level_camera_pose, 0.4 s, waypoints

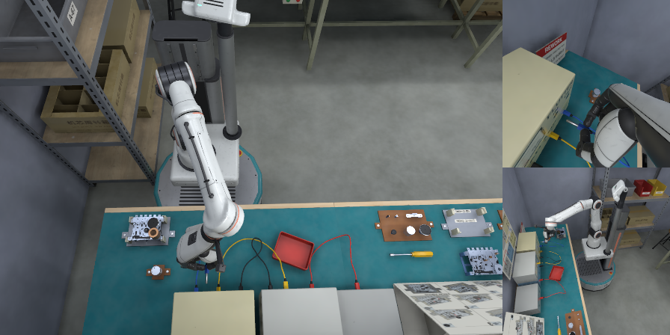R -126 1034 157, 24 94 -23, -97 24 -3, 0, tips 25 51 155, 26 77 157, 10 64 89, -15 61 79, -32 60 72. Base. Camera 1164, 1 90 44, 100 -1 0
R468759289524594477403524497000t500500500i500500500m500500500r500500500l500500500 B500500500

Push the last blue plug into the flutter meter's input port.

R469759282524594477403524497000t501515492i503485491l501500500
